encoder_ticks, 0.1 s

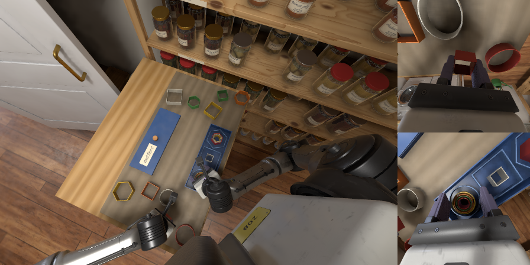R joints -1 27 -70 130 -24 -95 73, 233 -75 86, 54 -4 -84, -8 -100 0, 62. L joints 59 36 -123 133 35 -76 33, 202 140 80, 0 1 -100, -98 -18 0, 38. Torso joints 535. Base. Camera 199 -35 795, 23 -21 -95, -67 -74 0
2039,2357,1252,3522,1776,968,2880,62,2724,2454,647,3565,2450,1180,2422,38,535,0,0,2048

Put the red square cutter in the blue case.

2074,2391,1321,3527,1911,980,2840,72,2729,2410,687,3572,2496,1138,2455,25,535,0,0,2048
